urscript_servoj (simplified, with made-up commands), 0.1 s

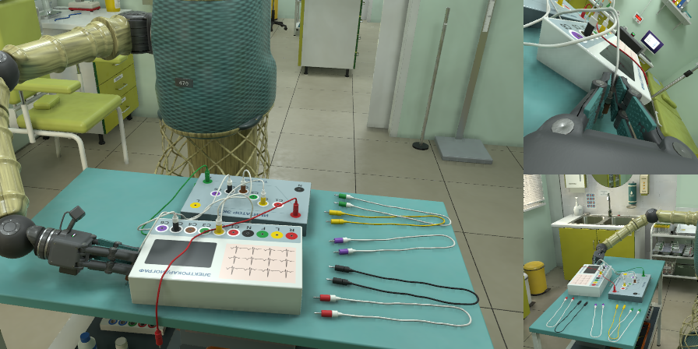R joints 91 17 58 66 18 -56 45, 854 148 52, -22 95 -22, 90 29 33, 12. Torso joints 584. Camera 1505 591 664, -85 -22 -48, -26 97 2
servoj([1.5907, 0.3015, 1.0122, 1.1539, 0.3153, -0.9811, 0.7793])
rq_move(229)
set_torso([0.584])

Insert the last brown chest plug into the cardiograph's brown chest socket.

servoj([1.5955, 0.3029, 1.0120, 1.1574, 0.3160, -0.9802, 0.7818])
rq_move(255)
